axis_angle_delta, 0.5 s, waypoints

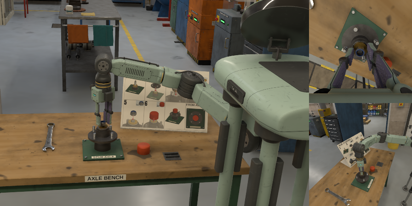R 612 497 141, 0 0 -100, 51 -86 0, 32. Base. Camera -1010 632 864, 91 -20 -37, -19 -98 5

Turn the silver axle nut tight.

position: 0.0 0.0 0.0; rotation: 0.00 0.00 1.00 17.4; gripper: 1.3
base: 0.0 0.0 0.0
